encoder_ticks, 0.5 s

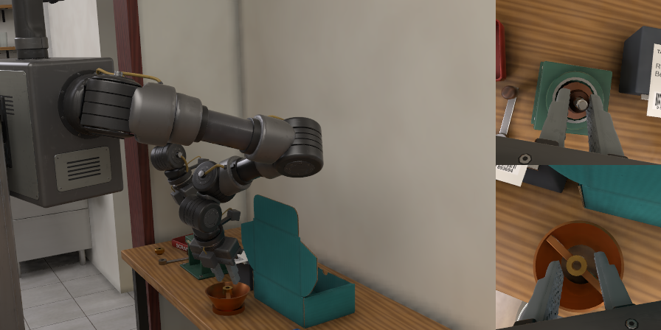R joints 74 26 -120 126 -58 -60 -16, 410 -159 85, 45 13 -88, 27 -96 0, 34. L joints 88 19 -114 105 -54 -32 -28, 554 98 152, 42 -14 -90, -32 -95 0, 19. Torso joints 893. Base. Camera -558 -1293 664, 67 72 -20, 73 -68 -4
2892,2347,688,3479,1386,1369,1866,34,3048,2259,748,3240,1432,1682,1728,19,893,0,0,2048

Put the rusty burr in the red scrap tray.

2934,2451,631,3562,1306,1351,2092,34,3129,2267,789,3308,1352,1731,1810,0,893,0,0,2048
